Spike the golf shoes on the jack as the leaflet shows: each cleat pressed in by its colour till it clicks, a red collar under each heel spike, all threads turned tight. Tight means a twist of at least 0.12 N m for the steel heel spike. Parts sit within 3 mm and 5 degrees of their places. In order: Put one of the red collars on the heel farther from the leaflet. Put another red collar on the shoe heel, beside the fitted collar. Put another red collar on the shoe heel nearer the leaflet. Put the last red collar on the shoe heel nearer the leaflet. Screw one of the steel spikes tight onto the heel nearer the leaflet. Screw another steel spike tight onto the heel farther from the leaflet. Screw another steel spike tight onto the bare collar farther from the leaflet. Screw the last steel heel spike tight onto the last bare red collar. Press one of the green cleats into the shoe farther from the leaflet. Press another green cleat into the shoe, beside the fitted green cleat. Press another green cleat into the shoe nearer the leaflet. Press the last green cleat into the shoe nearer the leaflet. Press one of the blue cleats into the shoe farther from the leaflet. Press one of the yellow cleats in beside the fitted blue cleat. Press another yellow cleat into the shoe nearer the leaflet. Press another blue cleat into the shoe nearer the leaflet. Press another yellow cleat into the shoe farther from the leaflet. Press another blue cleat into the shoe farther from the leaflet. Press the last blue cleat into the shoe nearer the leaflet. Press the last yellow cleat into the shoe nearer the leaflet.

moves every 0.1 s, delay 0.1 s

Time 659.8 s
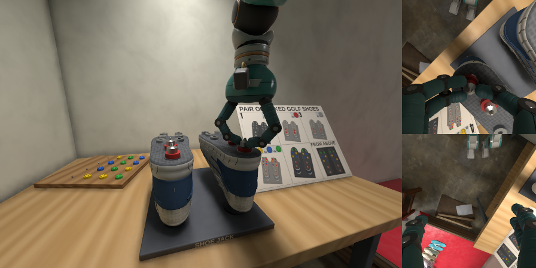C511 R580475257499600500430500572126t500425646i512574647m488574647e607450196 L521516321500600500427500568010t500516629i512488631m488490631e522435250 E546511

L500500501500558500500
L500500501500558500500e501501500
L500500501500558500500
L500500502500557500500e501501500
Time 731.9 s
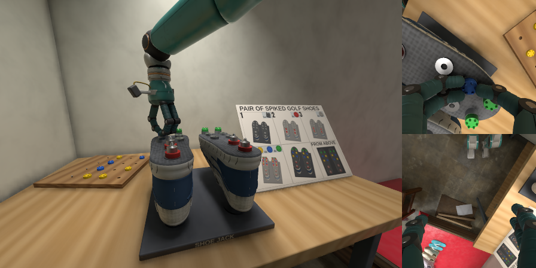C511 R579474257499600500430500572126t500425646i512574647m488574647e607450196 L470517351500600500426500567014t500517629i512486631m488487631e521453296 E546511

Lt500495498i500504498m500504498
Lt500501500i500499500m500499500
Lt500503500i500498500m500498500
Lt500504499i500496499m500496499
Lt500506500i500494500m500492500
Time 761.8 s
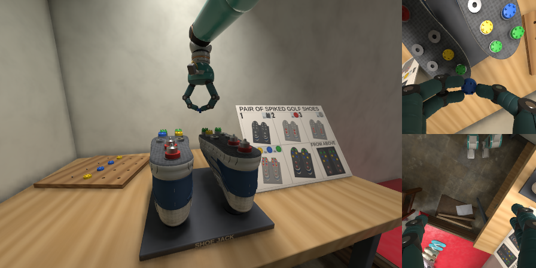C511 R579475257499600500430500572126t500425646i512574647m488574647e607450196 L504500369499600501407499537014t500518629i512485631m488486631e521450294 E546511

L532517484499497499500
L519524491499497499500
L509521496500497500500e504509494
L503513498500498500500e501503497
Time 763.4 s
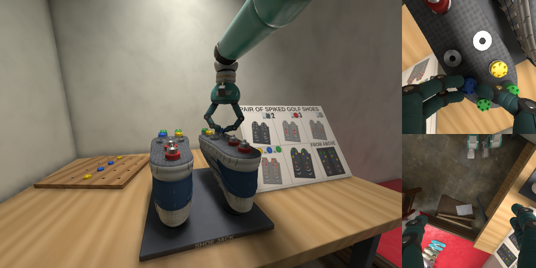C511 R579475257499600500430500572126t500425646i512574647m488574647e607450196 L517516363500600500405500532014t500518629i512485631m488486631e525459288 E546511

L500502500
hold
hold
L500503500t500492496i500508495m500506497
L500506500t500486492i500513492m500511494
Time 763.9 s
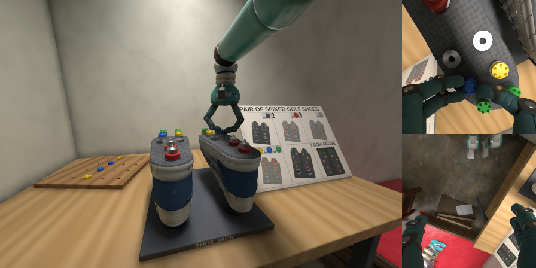C511 R579475257499600500430500572126t500425646i512574647m488574647e607450196 L517517363500600500405500532014t500518630i512485631m488487630e525460288 E546511

L500508500t500482489i500516490m500514492
L500510500i500516491
L500511500m500514493
L500512500
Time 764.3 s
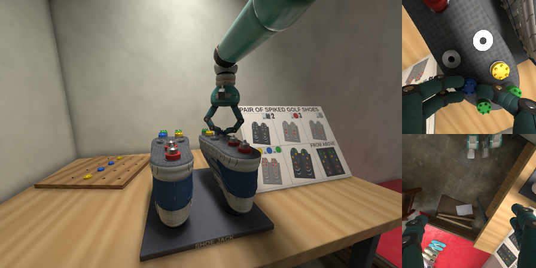C511 R579475257499600500430500572126t500425646i512574647m488574647e607450196 L517518363500600501405500532014t500517629i512485630m488487630e525460289 E546511

Li500515492
hold
L500508500
L500505500
L500501500
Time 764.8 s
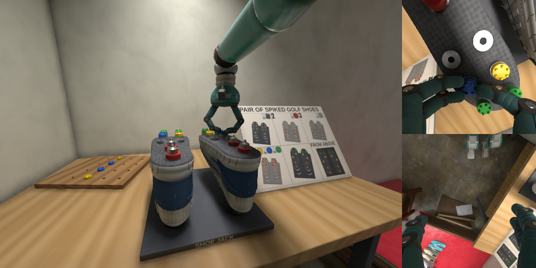C511 R580476257499600500430500572126t500425646i512574647m488574647e607450196 L517518363500600501405500532014t500517629i512485630m488487630e525460289 E546511

L500497500
L500497500
hold
hold
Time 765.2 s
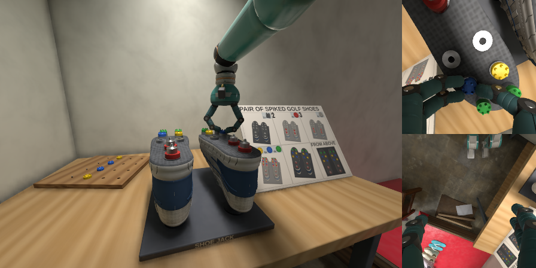C511 R579475257499600500430500572126t500425646i512574647m488574647e607450196 L517517363500600500405500532014t500517630i512485631m488487631e525460288 E546511

hold
Lt500486491i500512493m500511494
Lt500495497i500504498m500504498
Lt500501500i500499500m500499500
Lt500502500i500498500m500498500
Lt500504500i500496500m500496500
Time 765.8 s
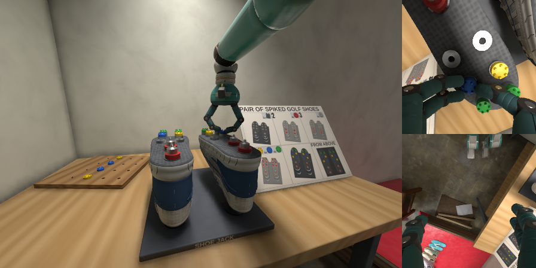C511 R579475257499600500430500572126t500425646i512574647m488574647e607450196 L517517363500600500405500532014t500517630i512485632m488487631e525460288 E546511

Lt500505500i500495500m500495500
Lt500505500i500494500m500493500
Li500496499
Lt500501500
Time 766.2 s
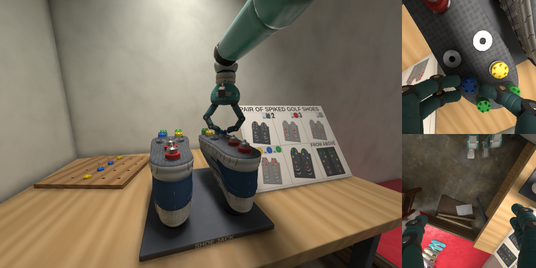C511 R579475257499600500430500572126t500425646i512574647m488574647e607450196 L517517363500600500405500532025t500523630i512480632m488481631e525459288 E546511

L500500500
hold
L500498500
L500494500
L500487500
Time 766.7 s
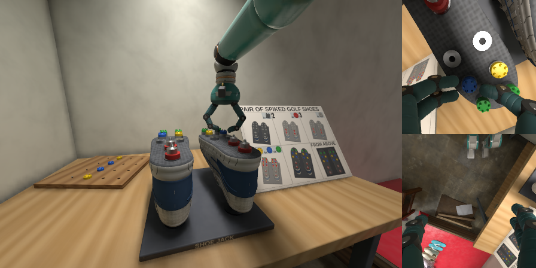C511 R579475257499600500430500572126t500425646i512574647m488574647e607450196 L517516363500600500405500532028t500523630i512478631m488478631e525459288 E546511

L499480500500499500500
L495473500
L487469500500499500500
L469476501500498500500
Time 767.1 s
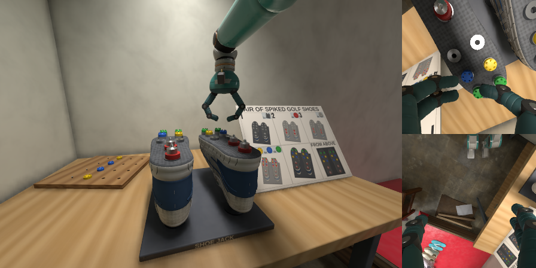C511 R579475257499600500430500572126t500425646i512574647m488574647e607450196 L515506363500600500405500531028t500523630i512478631m488478631e524455288 E546511

L450487501500498500500e494486509
L441497500500498500500e493488513
L440503500
L440505500500499500500
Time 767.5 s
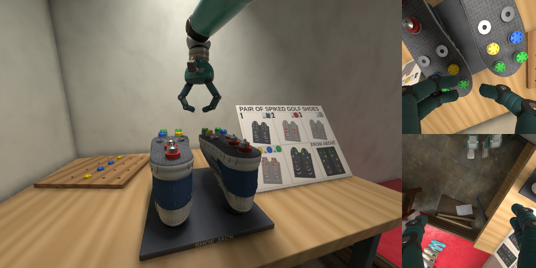C511 R580475257499600500430500572126t500425646i512574647m488574647e607450196 L494501363500600500404500528028t500523630i512478631m488478631e522449292 E546511

L440505500500498500500
L440505500
L440505501500498501500
L440507500
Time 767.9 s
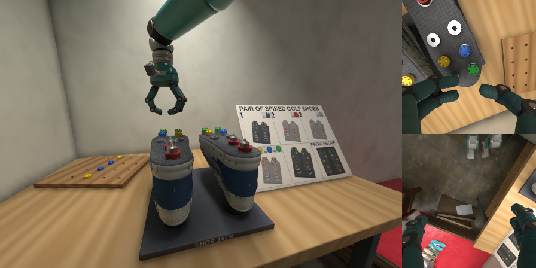C511 R579475257499600500430500572126t500425646i512574647m488574647e607450196 L467503363501600500404501526028t500523630i512478631m488478631e516446303 E546511

L441511500500498501500e473496533
L444519500
L448528500500498500500
L452536500
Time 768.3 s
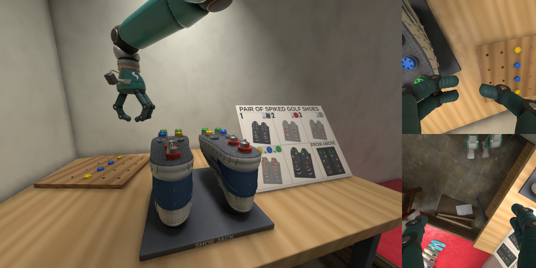C511 R580475257499600500430500572126t500425646i512574647m488574647e607450196 L439512363501600500403501523028t500523630i512478631m488478631e501447322 E546511

L455540501500498501500
L457541500
L457541500500498500500
L457542500
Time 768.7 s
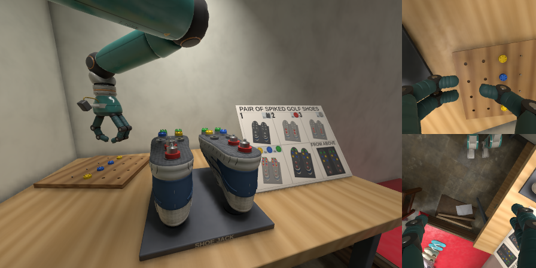C511 R580475257499600500430500572126t500425646i512574647m488574647e607450196 L422528363500600499402500521028t500523630i512478631m488478631e491454331 E546511

L457541500501499500500
L463535500501498501500
L471528500
L480520499
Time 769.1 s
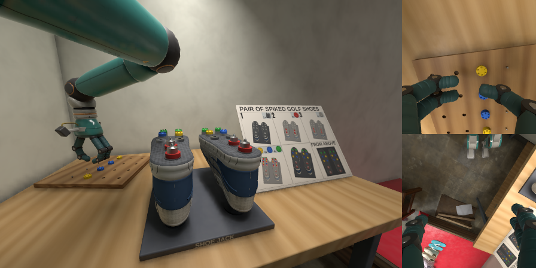C511 R579475257499600500430500572126t500425646i512574647m488574647e607450196 L403546363500600500402500518028t500523630i512478631m488478631e473467342 E546511

L486513499500499500500
L493507500
hold
hold
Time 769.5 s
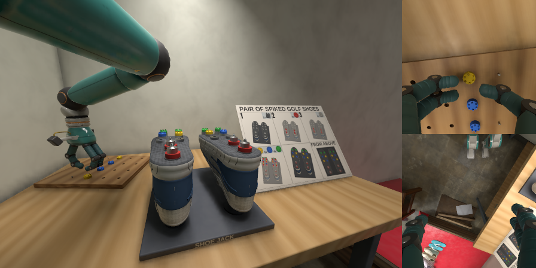C511 R579475257499600500430500572126t500425646i512574647m488574647e607450196 L399549362500600500402500518028t500523630i512478631m488478631e469470343 E546511

hold
hold
L500508500
L500515500
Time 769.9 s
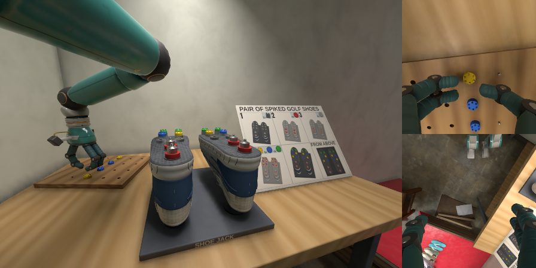C511 R579475257499600500430500572126t500425646i512574647m488574647e607450196 L400550363500600500402500518028t500523630i512478631m488478631e469470343 E546511

L500516500
L500513500
L500509500
L500506500
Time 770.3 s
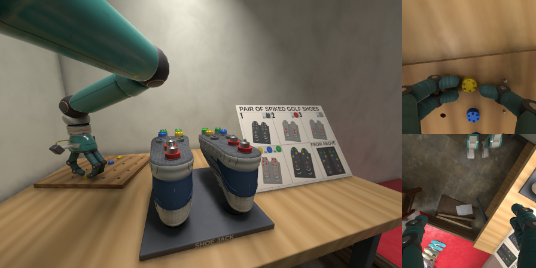C511 R579475257499600500430500572126t500425646i512574647m488574647e607450196 L399556363500600500402500518028t500523630i512478631m488478631e468474343 E546511

hold
hold
hold
Lt500493500i500505500m500505500
hold
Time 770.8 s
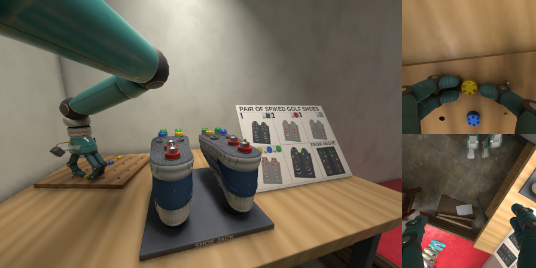C511 R579475257499600500430500572126t500425646i512574647m488574647e607450196 L400557363500600500402500518027t500523630i512478631m488478631e468474343 E546511

Li500505500m500505500
Lt500500499i500505500m500506500
Lt500503499i500505500m500505500
Li500505500m500506500
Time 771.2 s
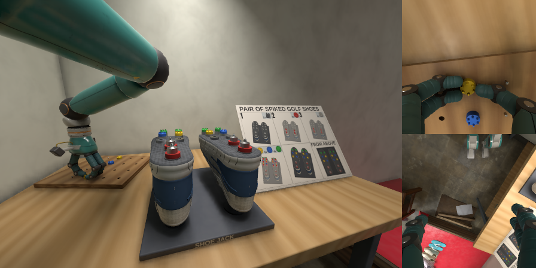C511 R579475257499600500430500572126t500425646i512574647m488574647e607450196 L399557363500600500402500518016t500519630i512485631m488485631e468474343 E546511

Li500505500m500506500
Li500505500m500506500
L500500500t500497499i500501499m500501498
Lt500495498i500501498m500502497
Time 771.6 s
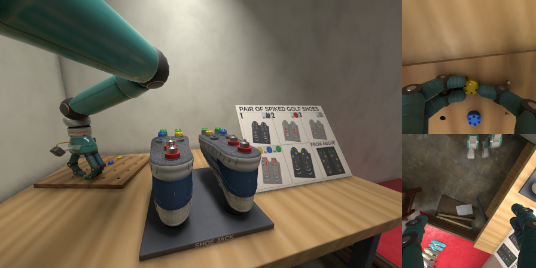C511 R580475257499600500430500572126t500425646i512574647m488574647e607450196 L400557363500600500402500518015t500521630i512488631m488489632e468474343 E546511

Lt500494498i500502498
Lt500494498i500504498m500504498
L500498500
L500494500
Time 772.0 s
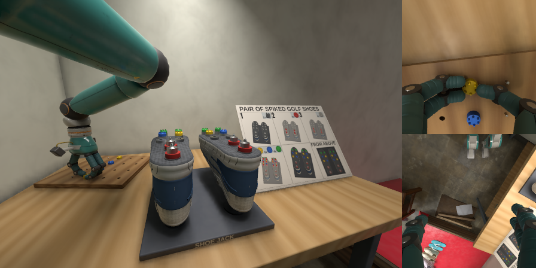C511 R579475257499600500430500572126t500425646i512574647m488574647e607450196 L400557363500600500402500518014t500519629i512487631m488488631e468474343 E546511

L501488500500501500500
L503482499500503500500
L509477497500505500500
L519474494500507500500
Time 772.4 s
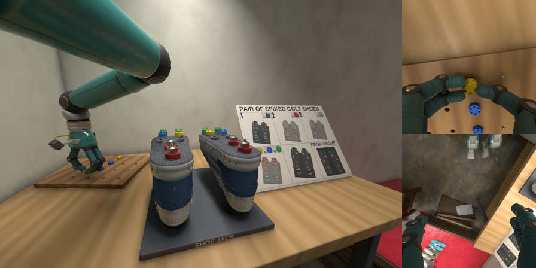C511 R579475257499600500430500572126t500425646i512574647m488574647e607450196 L401551362500600500402500521014t500519629i512487631m488488631e469471343 E546511

L530470491500509500500
L540463488500509500500
L545459486500509500500
L547458486500509500500
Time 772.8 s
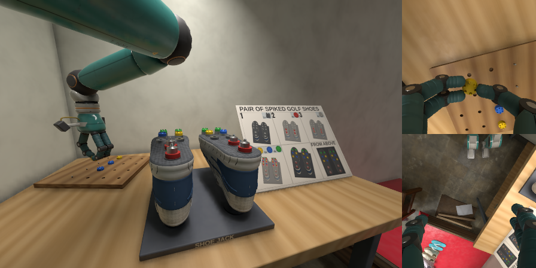C511 R579475257499600500430500572126t500425646i512574647m488574647e607450196 L415536358500600500406499533014t500519629i512487631m488488631e482462337 E546511

L547459486499508500500e541470466
L546459486499508500500
L547460485499509499500
L548461485499509499500
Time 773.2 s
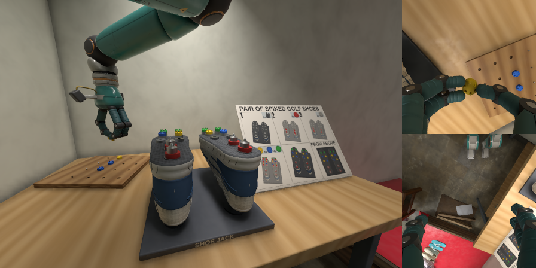C511 R580475257499600500430500572126t500425646i512574647m488574647e607450196 L438516351500600500412500547014t500519629i512487631m488488631e505446317 E546511

L551469484499508500500
L556480483499508500500
L554491483500509500500
L546499485500509500500e520504457
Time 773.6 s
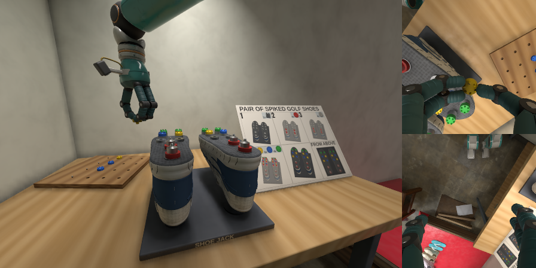C511 R580475257499600500430500572126t500425646i512574647m488574647e607450196 L459506344499600500417499556014t500519629i512487631m488488631e516443300 E546511

L534505490499508499500
L522509494499506499500
L511508497500504499500
L504505499
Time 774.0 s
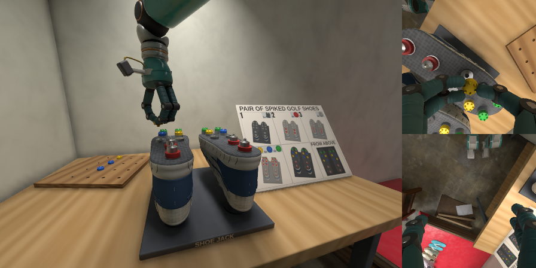C511 R579475257499600500430500572126t500425646i512574647m488574647e607450196 L472508340500600500424500565014t500519629i512487631m488488631e523446286 E546511

L501501500
hold
hold
L501508500
L501516499
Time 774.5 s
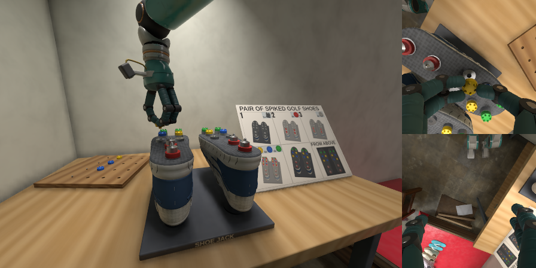C511 R580475257499600500430500572126t500425646i512574647m488574647e607450196 L473509340500600500424500565014t500519629i512487631m488488631e524446285 E546511

L501516499
L500511500
L500507500
L500505500t500496499i500505497
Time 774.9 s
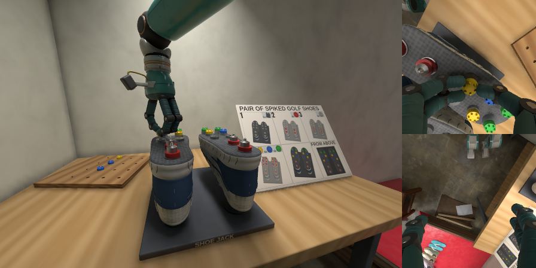C511 R580475257499600500430500572126t500425646i512574647m488574647e607450196 L473515340500600500425500566014t500519629i512487631m488488631e525450285 E546511

L500504500
L500504500
hold
hold
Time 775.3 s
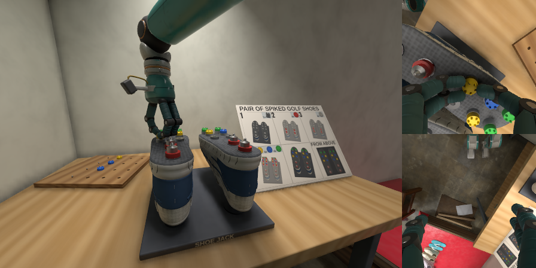C511 R580475257499600500430500572126t500425646i512574647m488574647e607450196 L473517340500600500424500565014t500519630i512487631m488488631e525452286 E546511

hold
L500503500t500491496i500508495m500508495
L500506500t500485492i500513492m500512492
L500508500t500482489i500516490m500515490
L500510500i500516491m500515491
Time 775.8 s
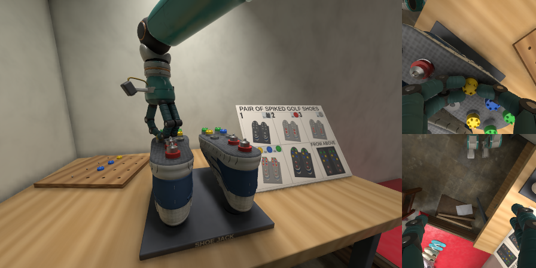C511 R580475257499600500430500572126t500425646i512574647m488574647e607450197 L473517340500600501424500565014t500519629i512487630m488488631e525452286 E546511

L500511500t500481489
L500512500i500515492
hold
L500511501
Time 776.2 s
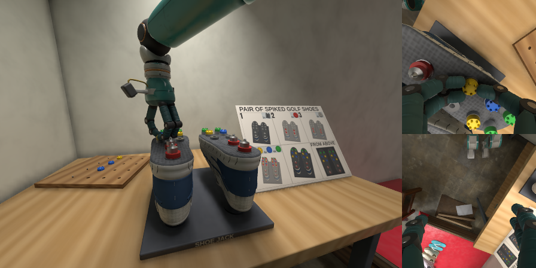C511 R580475257499600500430499572126t500425646i512574647m488574647e607450197 L473518340500600501424499565014t500519629i512487629m488488630e525453286 E546511

L500508500
L501504500
L501500500
L500497500e498494500
L500497500
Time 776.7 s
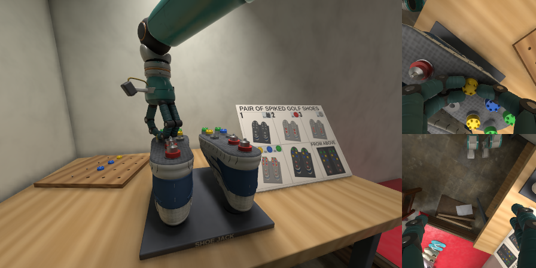C511 R580475257499600500430500572126t500425646i512574647m488574647e607450197 L473517340500600500424500565014t500519629i512487630m488488631e525452286 E546511

hold
L501498500
hold
Lt500486491i500513493m500513492
Lt500495497i500505498m500504498
Lt500501500i500499500m500499500
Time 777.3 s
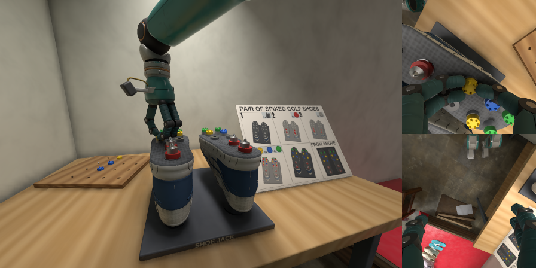C511 R579475257499600500430500572126t500425646i512574647m488574647e607450196 L473517340500600500424500565014t500518630i512487631m488488632e525451286 E546511

Lt500502500i500497500m500497500
Lt500504500i500496500m500496500
Lt500505500i500495500m500495500
Lt500506499i500493499m500492499
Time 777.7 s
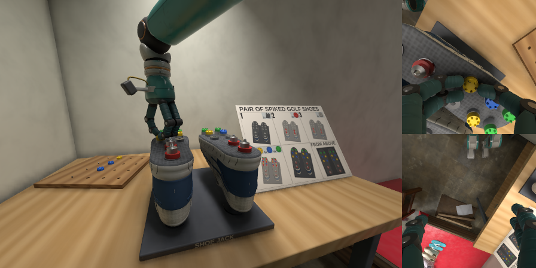C511 R579475257499600500430500572126t500425646i512574647m488574647e607450196 L473517340500600500424500566019t500521630i512484631m488485632e524451285 E546511

Lt500502499
Lt500499499
Lt500498500i500499500
L500499500
L500497500
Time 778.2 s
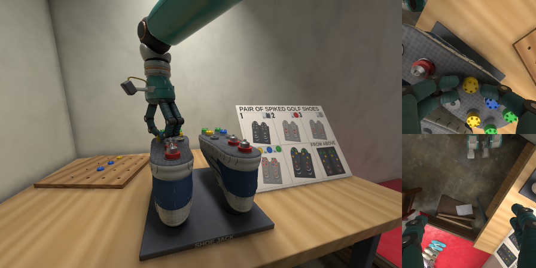C511 R579475257499600500430500572126t500425646i512574647m488574647e607450196 L473517340500600500424500565028t500523629i512478630m488478631e525451285 E546511

L500494500
L499487501
L497481502
L489479508500499500500
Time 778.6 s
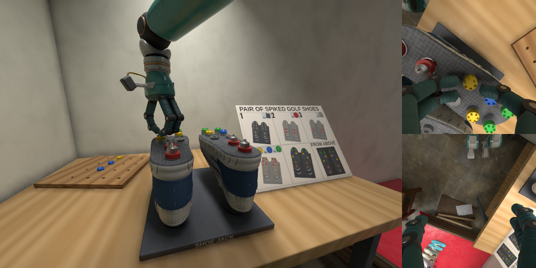C511 R579475257499600500430500572126t500425646i512574647m488574647e607450196 L473514340500600500424500565027t500523629i512478631m488478631e524449285 E546511

L478481517499498500500
L463488528
L452496535500499500500e470489553
L448500537500498501500e464492554
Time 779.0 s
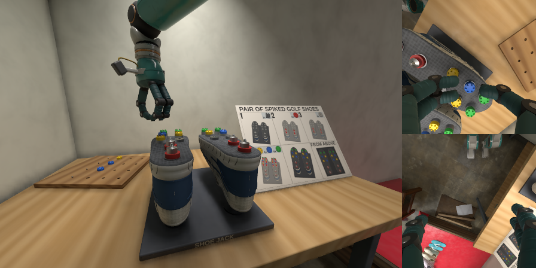C511 R580475257499600500430499572126t500425646i512574647m488574647e607450196 L460506349500600499423501564027t500523629i512479631m488478631e514443303 E546511

L448503538
L451514536501499500500
L454525534501498500500
L456535532
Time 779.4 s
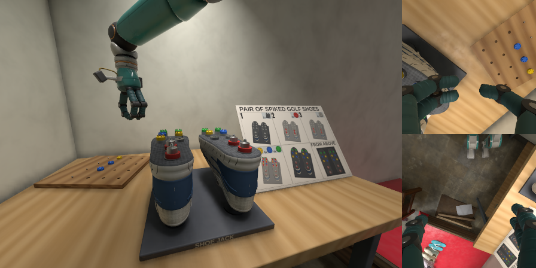C511 R580475257499600500430500572126t500425646i512574647m488574647e607450196 L441508363500600499422501562027t500523629i512479631m488478631e501443320 E546511

L459540530501499500500
L461542529501498500500
L462544528
L462545528501499500500
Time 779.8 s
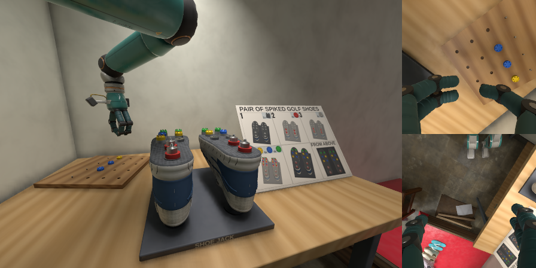C511 R579475257499600500430500572126t500425646i512574647m488574647e607450196 L422524377500600499420501560027t500523629i512479631m488478631e483454336 E546511

L463543528501498500500
L468537524
L475530519501498500500
L483522514
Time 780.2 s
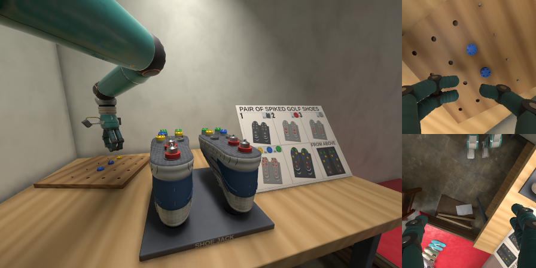C511 R579475257499600500430500572126t500425646i512574647m488574647e607450196 L406542388500600499419501559027t500523629i512479631m488478631e464468344 E546511

L489515509
L495508505
hold
hold
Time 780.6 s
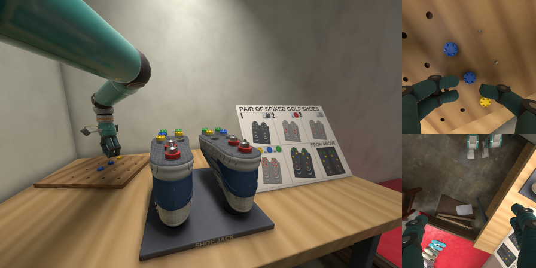C511 R579475257499600500430500572126t500425646i512574647m488574647e607450196 L400549393500600499418500557027t500523629i512479631m488478631e455474345 E546511

hold
L500508500
L500516500
L500517500
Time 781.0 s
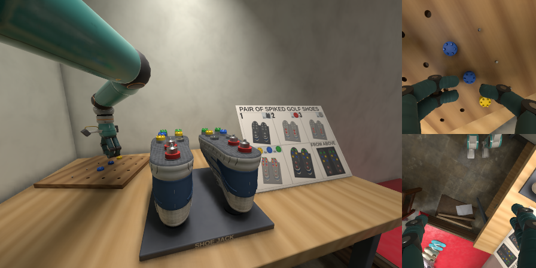C511 R579475257499600500430500572126t500425646i512574647m488574647e607450196 L400550393500600500418500557027t500523629i512479631m488478631e455474345 E546511

L500513500
L500509499
L500506500
L500503500
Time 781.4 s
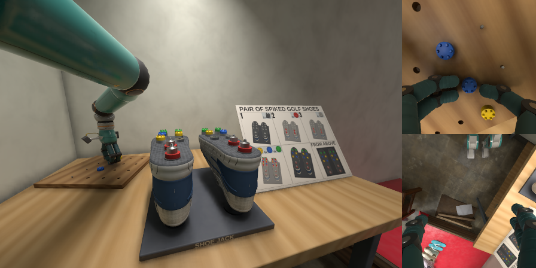C511 R579475257499600500430500572126t500425646i512574647m488574647e607450196 L400556393500600500418500557027t500523629i512479631m488478631e454478345 E546511

hold
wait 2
Lt500495500i500505500m500505500
hold
Lt500495500i500505500m500505500
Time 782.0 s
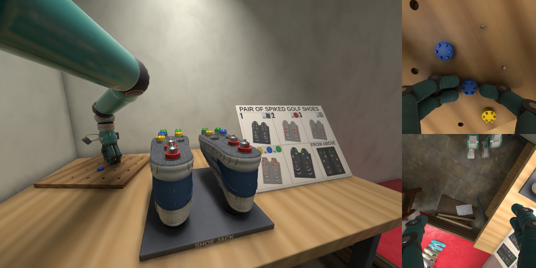C511 R579475257499600500430500572126t500425646i512574647m488574647e607450196 L400557393500600500418500557026t500522629i512479631m488479631e454479345 E546511

Lt500497500i500505500m500505500
Lt500498500i500505500m500505500
Lt500502500i500505500m500505500
Li500500499m500505500
